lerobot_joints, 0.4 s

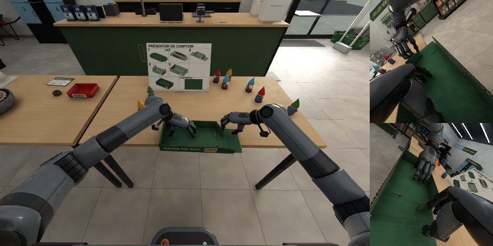R joints 17 48 -17 101 82 -62 -43, 574 -222 796, 11 17 -98, 46 86 20, 36, tips 17 21 124, 26 73 125, 6 73 124, -15 74 121. L joints 42 33 -45 91 77 -67 -42, 558 16 776, 2 -3 -100, -3 100 -3, 96, tips 17 13 122, 29 -106 123, 6 -106 123, -18 -107 121. Torso joints 591. Base. Head 0 48. Camera 126 0 1345, 67 0 -74, 0 -100 0
{"right_j1.pos": 16.9, "right_j2.pos": 47.7, "right_j3.pos": -16.6, "right_j4.pos": 100.7, "right_j5.pos": 81.7, "right_j6.pos": -61.8, "right_j7.pos": -42.7, "right_grip.pos": 37, "right_thumb_x.pos": 16.9, "right_thumb_y.pos": 20.6, "right_thumb_z.pos": 123.6, "right_index_x.pos": 25.9, "right_index_y.pos": 72.7, "right_index_z.pos": 124.5, "right_middle_x.pos": 5.6, "right_middle_y.pos": 73.4, "right_middle_z.pos": 124.3, "right_ring_x.pos": -15.0, "right_ring_y.pos": 73.8, "right_ring_z.pos": 121.4, "left_j1.pos": 41.6, "left_j2.pos": 33.1, "left_j3.pos": -45.1, "left_j4.pos": 91.4, "left_j5.pos": 76.8, "left_j6.pos": -66.7, "left_j7.pos": -42.4, "left_grip.pos": 100, "left_thumb_x.pos": 16.7, "left_thumb_y.pos": 13.4, "left_thumb_z.pos": 121.7, "left_index_x.pos": 29.1, "left_index_y.pos": -106.4, "left_index_z.pos": 123.0, "left_middle_x.pos": 5.6, "left_middle_y.pos": -106.0, "left_middle_z.pos": 123.4, "left_ring_x.pos": -18.0, "left_ring_y.pos": -107.2, "left_ring_z.pos": 121.1, "t1.pos": 591.5, "forward.pos": 0.0, "left.pos": 0.0, "turn_left.pos": 0.0, "pan.pos": 0.1, "tilt.pos": 48.1}

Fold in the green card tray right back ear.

{"right_j1.pos": 10.7, "right_j2.pos": 46.5, "right_j3.pos": -18.7, "right_j4.pos": 112.5, "right_j5.pos": 73.7, "right_j6.pos": -59.3, "right_j7.pos": -33.5, "right_grip.pos": 38, "right_thumb_x.pos": 16.9, "right_thumb_y.pos": 20.4, "right_thumb_z.pos": 123.7, "right_index_x.pos": 26.1, "right_index_y.pos": 72.7, "right_index_z.pos": 124.8, "right_middle_x.pos": 5.6, "right_middle_y.pos": 73.6, "right_middle_z.pos": 124.3, "right_ring_x.pos": -14.9, "right_ring_y.pos": 73.9, "right_ring_z.pos": 121.4, "left_j1.pos": 42.1, "left_j2.pos": 32.3, "left_j3.pos": -46.3, "left_j4.pos": 89.6, "left_j5.pos": 76.1, "left_j6.pos": -67.0, "left_j7.pos": -42.3, "left_grip.pos": 100, "left_thumb_x.pos": 16.9, "left_thumb_y.pos": 12.7, "left_thumb_z.pos": 121.9, "left_index_x.pos": 29.5, "left_index_y.pos": -105.7, "left_index_z.pos": 122.9, "left_middle_x.pos": 5.6, "left_middle_y.pos": -107.7, "left_middle_z.pos": 125.4, "left_ring_x.pos": -18.4, "left_ring_y.pos": -106.5, "left_ring_z.pos": 121.2, "t1.pos": 591.4, "forward.pos": -0.1, "left.pos": 0.0, "turn_left.pos": 0.0, "pan.pos": 0.1, "tilt.pos": 48.0}
